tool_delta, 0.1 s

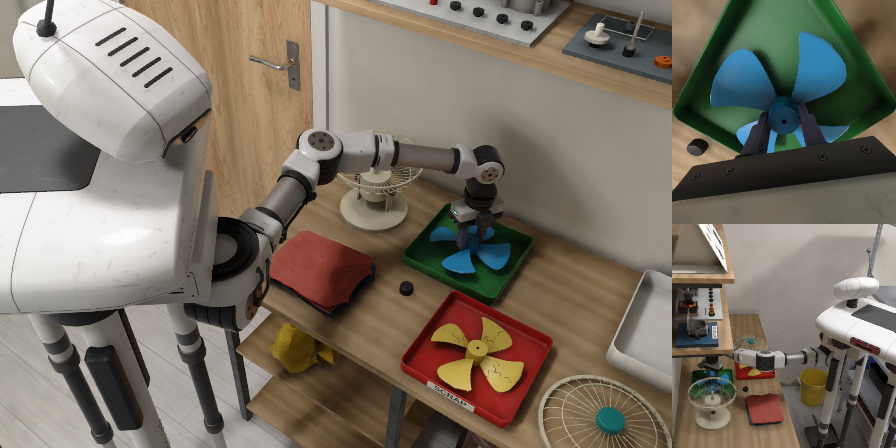R 321 1010 1018, 1 100 -1, 94 0 35, 38. Base. Camera 1059, 0 69 73, 100 0 0

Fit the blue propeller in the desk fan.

R499499446500500500490
